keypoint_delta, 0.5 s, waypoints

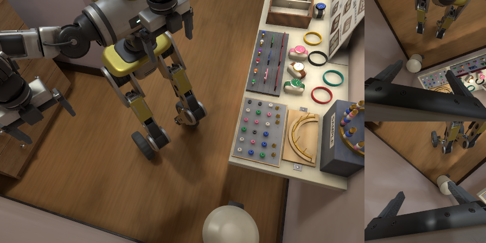R -380 541 299, 0 100 0, 79 0 61, 110. L -75 501 499, 0 100 0, 79 0 61, 110. Base. Camera 812, -8 88 47, 100 9 0

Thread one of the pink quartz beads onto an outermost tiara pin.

R500500500501500500501500500 L500500500500500500500500500 B602498471
